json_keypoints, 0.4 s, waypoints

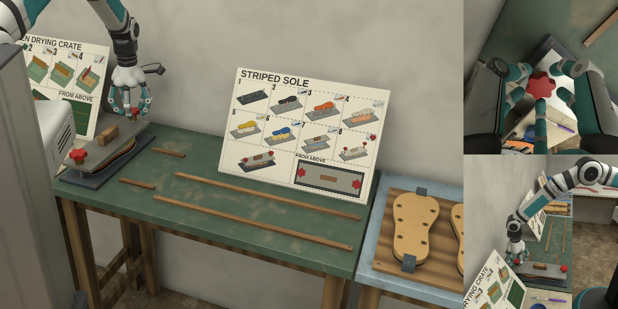R 718 -108 102, 0 0 -100, -79 61 0, 51, tips 0 -34 147, 32 -10 147, 19 28 147, -20 27 147, -32 -10 147. Base. Camera -644 -378 767, 85 -3 -52, -2 -100 1
{"arm": {"points": [718.1, -107.6, 222.0, 746.2, -129.9, 102.0, 689.6, -86.3, 101.9], "thumb": [0.0, -33.8, 147.0], "index": [32.0, -10.4, 146.9], "middle": [19.4, 27.7, 146.8], "ring": [-19.9, 27.0, 146.8], "little": [-32.4, -10.3, 147.0]}, "base": [0.0, 0.0, 0.000]}

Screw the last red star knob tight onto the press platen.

{"arm": {"points": [717.2, -108.4, 220.0, 750.2, -121.1, 100.0, 684.1, -95.0, 100.1], "thumb": [0.0, -33.4, 146.6], "index": [31.9, -10.3, 146.9], "middle": [20.4, 27.3, 146.8], "ring": [-20.0, 27.1, 146.8], "little": [-32.2, -10.2, 147.0]}}
